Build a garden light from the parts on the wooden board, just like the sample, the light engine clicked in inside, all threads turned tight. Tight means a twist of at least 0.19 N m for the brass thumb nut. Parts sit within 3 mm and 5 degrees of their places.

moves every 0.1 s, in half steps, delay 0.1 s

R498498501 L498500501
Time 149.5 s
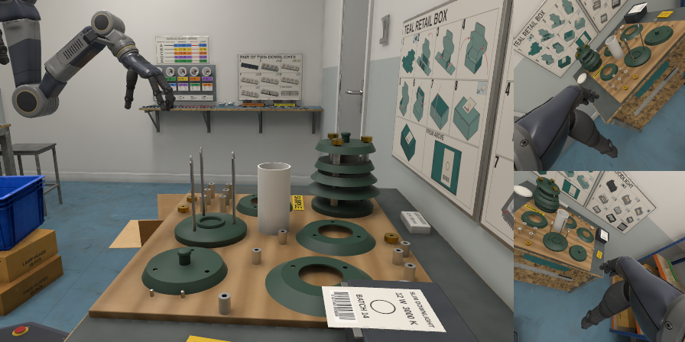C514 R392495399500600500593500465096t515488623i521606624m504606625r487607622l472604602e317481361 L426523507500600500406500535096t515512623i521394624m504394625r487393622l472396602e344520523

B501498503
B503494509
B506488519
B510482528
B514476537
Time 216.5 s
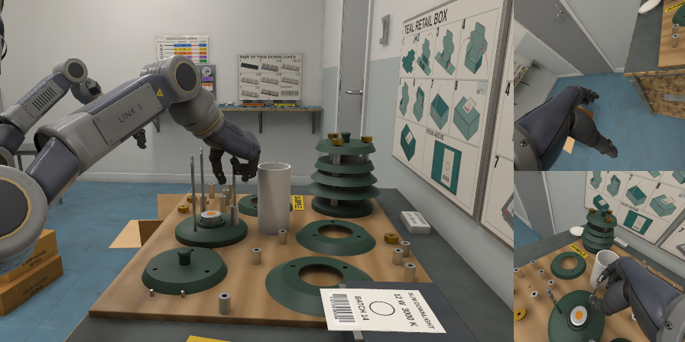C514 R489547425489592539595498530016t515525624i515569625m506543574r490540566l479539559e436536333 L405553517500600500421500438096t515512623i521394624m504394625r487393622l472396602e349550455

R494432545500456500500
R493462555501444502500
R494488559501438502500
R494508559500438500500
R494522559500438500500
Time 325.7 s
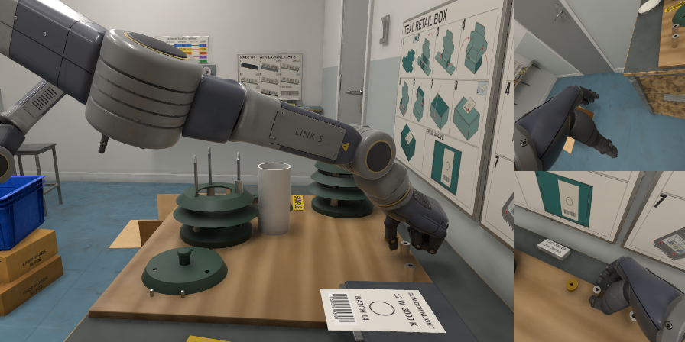C514 R565574400501591541600500498015t515526625i515569625m506543574r490540566l479539560e473506341 L405553517500600500421500438096t515512623i521394624m504394625r487393622l472396602e348550455

hold
hold
hold
Rt500506500i500496500
R497498499
Rt500506500i500496500
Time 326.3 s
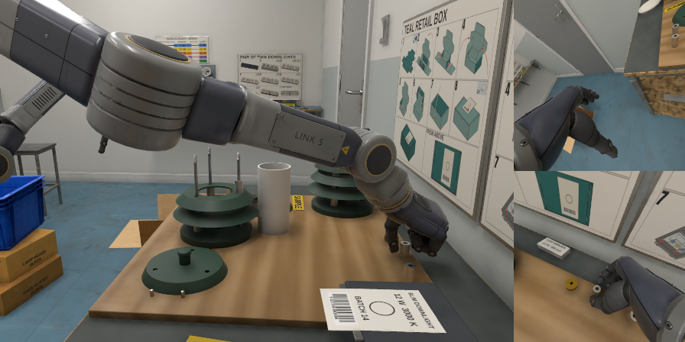C514 R565574400501591541600500499012t515528625i516567625m506543574r490540566l479539560e473506341 L405553517500600500421500438096t515512623i521394624m504394625r487393622l472396602e348550455

Rt500506500i500496500
Rt500505500i500496500
Rt500505500i500495500
Rt500502499i500495500
Rt500505498i500496499
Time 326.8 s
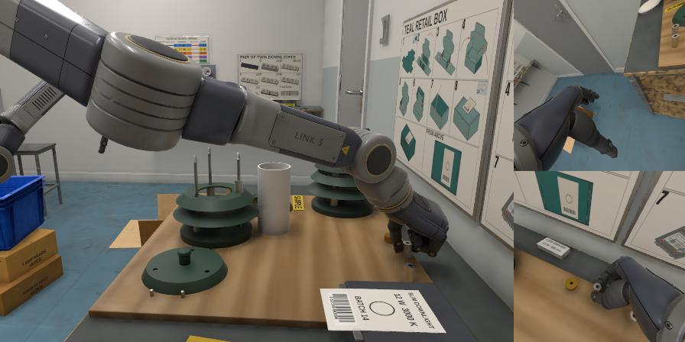C514 R565574400501591541600500498003t515535625i516562626m506544574r490540566l479539560e473506341 L405553517500600500421500438096t515512623i521394624m504394625r487393622l472396602e348550455

Rt501509496i501493497m500500498r500500498l500500498
Rt501513496i502490496m500500497r500500497l501500497
R498486501
R497464499m500500497r500500497l501501497
R488438503500496500500i501490497m500500497r500500497e502468474
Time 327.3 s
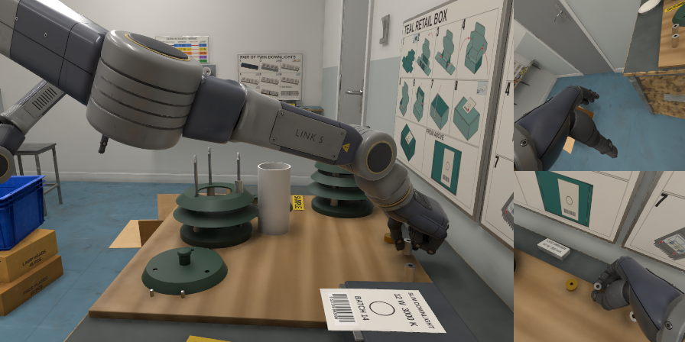C514 R565572400501591541600500498001t515536624i516561625m506544571r490540563l479539557e473506341 L405553517500600500421500438096t515512623i521394624m504394625r487393622l472396602e348550455

R472422512500488500500m500500497l500500498e501460466
R454420521500480500500m500500497r500500497l500500498
R433434530500470500500
R418444535500462500500m500500497r500501497l500501498
R413450538501460502500e485488469
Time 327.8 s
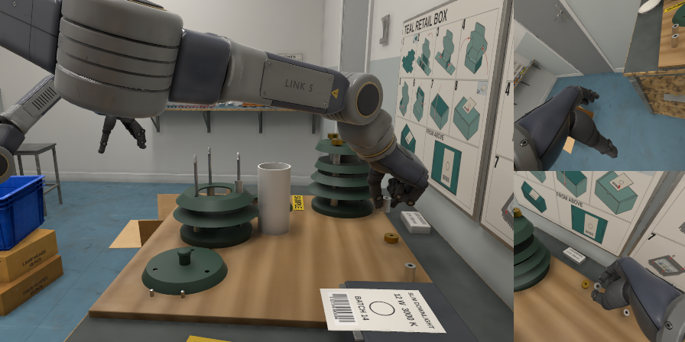C514 R553554405493591540599500517001t516537624i516562625m506544567r490540559l479540554e471498331 L405553517500600500421500438096t515512623i521394624m504394625r487393622l472396602e348550455

R414454540501458502500t500510497m500500497l500501498e486490476
R412456541501458502500r499501498e488494482
R411456540500458500500e491494487
R411454540500458500500m500501499r499501499l500501499e497492492
R414454540501460502500e499494496
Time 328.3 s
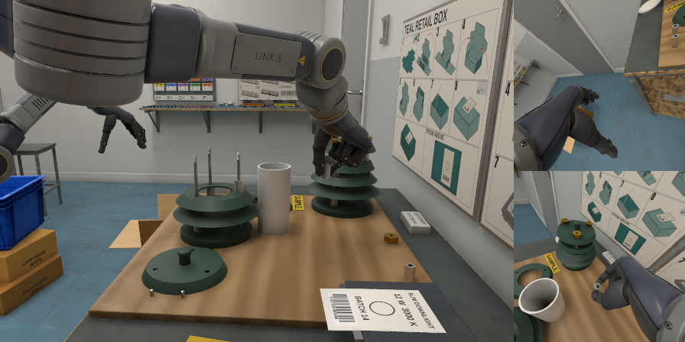C514 R529542415479592534585500553001t515536624i516562625m506544564r490542556l478541551e467495323 L405553517500600500421500438096t515512623i521394624m504394625r487393622l472396602e348550455

R412454541501460502500e504492502
R412454541501458502500e506492506
R412456541501458502500e512490511
R412456541501460502500e515490516
R412456541500460500500e518488519
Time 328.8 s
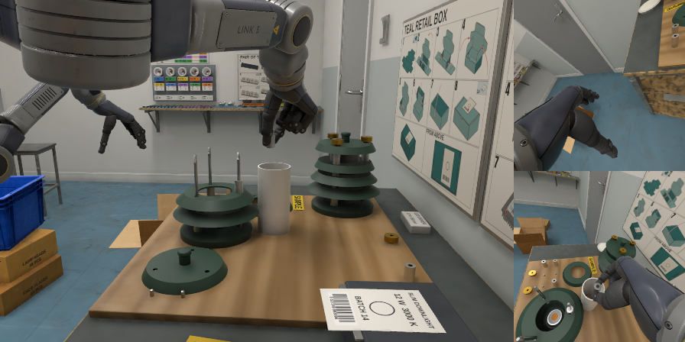C514 R505530425467591524559500581002t515536624i516562625m506545563r490542556l478542551e468492324 L405553517500600500421500438096t515512623i521394624m504394625r487393622l472396602e348550455

R412456541502458499500e521486524
R411458540501460502500e524488532
R419480537501464502500e521496532
R432518531500470500500
R453542519500478500500
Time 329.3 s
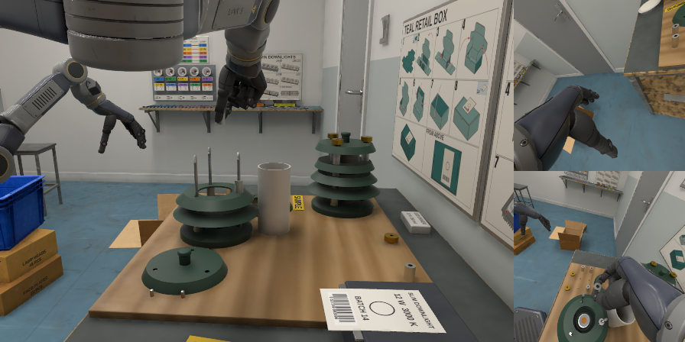C514 R482522435461591511526500597002t515536624i516562625m506545563r490542556l478542551e473489330 L405553517500600500421500438096t515512623i521394624m504394625r487393622l472396602e348550455

R478544507
R494532502
R499516498
hold
hold
